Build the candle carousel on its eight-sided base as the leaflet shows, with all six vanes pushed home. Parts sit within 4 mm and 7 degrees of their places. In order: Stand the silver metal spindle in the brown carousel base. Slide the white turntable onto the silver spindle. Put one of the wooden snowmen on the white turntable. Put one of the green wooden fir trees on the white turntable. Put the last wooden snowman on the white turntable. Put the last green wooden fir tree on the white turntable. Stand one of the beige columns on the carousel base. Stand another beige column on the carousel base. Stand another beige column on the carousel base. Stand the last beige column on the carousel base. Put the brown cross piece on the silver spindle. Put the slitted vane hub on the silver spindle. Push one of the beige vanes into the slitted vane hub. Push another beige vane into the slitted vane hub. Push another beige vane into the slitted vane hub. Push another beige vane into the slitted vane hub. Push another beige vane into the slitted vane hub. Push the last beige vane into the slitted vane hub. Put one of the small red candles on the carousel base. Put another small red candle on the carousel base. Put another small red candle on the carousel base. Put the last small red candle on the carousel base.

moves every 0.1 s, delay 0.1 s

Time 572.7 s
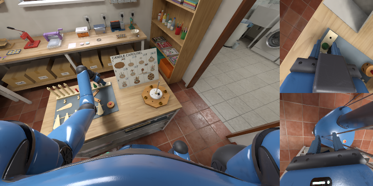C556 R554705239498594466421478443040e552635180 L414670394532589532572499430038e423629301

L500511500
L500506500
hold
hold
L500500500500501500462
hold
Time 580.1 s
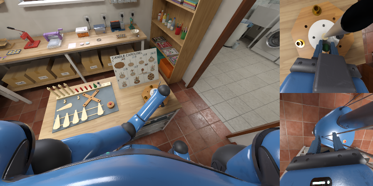C556 R554705239498594466421478443040e552635180 L538669358499589546600502497026e484640278

hold
L500500500
hold
hold
L500490495
L500480490500500498500
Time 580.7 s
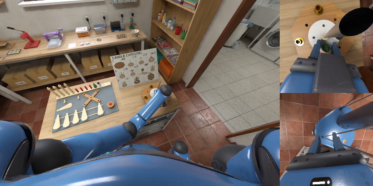C556 R554705239498594466421478443040e552635180 L538668358498589546600502499038e484639277

L500475488500502493500
L498473488500504488500
L488472493500506486500
L476473499501508486500
L465477504502509487500
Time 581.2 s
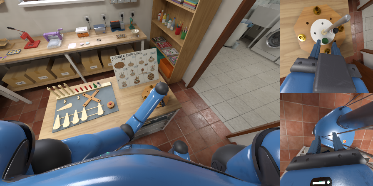C556 R554705239498594466421478443040e551635180 L534654353518587546598484492038e476644275

L458481507503510488500
L455485511504511491500
L453489513505511495500
L452493514505510498500
L451496515505510500500
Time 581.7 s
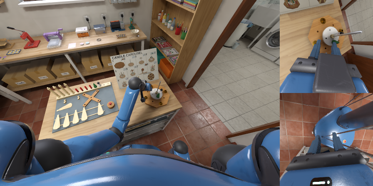C556 R554705239498594466421478443040e552635180 L511645358541579546591469471038e460649274

L451497516506510503500
L451498517506509505500
L451498517506509507500
L450500517506509508500
L450501518505508510500
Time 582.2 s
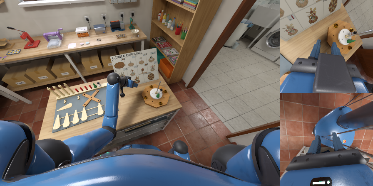C556 R554705239498594466421478443040e552635180 L483643367544577546585481451038e450648278

L450501518504507511500
L450502518504507511500
L450503517504507511500
L449504517503506511500
L449504517502505510500
